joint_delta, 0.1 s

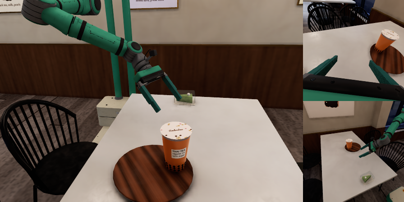R joints 3 92 -120 115 -160 48 92, 498 506 864, 40 63 -67, 84 -54 0, 128. Camera 1274 594 1249, -88 -18 -43, -19 98 -3

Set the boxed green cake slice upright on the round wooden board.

R530449526546490496406500
